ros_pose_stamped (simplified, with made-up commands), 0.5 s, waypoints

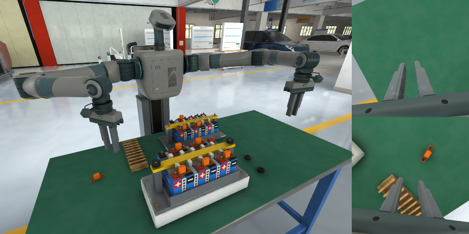R 448 -426 128, -1 1 -100, -82 -58 0, 34. L 699 421 179, 0 0 -100, -27 -96 0, 21. Base. Camera 1095 -490 538, -79 45 -42, 51 86 -2
right_pose: {position: {x: 0.4484, y: -0.4260, z: 0.1281}, orientation: {x: -0.887, y: 0.461, z: 0.005, w: 0.002}}
right_gripper: {position: 0.0344}
left_pose: {position: {x: 0.6988, y: 0.4210, z: 0.1785}, orientation: {x: -0.990, y: 0.139, z: 0.000, w: 0.001}}
left_gripper: {position: 0.0212}
base: {forward: 0.0000, left: 0.0000, turn_left: 0.000}

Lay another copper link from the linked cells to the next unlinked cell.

right_pose: {position: {x: 0.4481, y: -0.5105, z: 0.0679}, orientation: {x: -0.790, y: 0.614, z: 0.001, w: 0.000}}
left_pose: {position: {x: 0.6989, y: 0.4207, z: 0.1785}, orientation: {x: -0.990, y: 0.139, z: 0.000, w: 0.001}}
left_gripper: {position: 0.0218}
base: {forward: 0.0000, left: -0.0001, turn_left: 0.000}
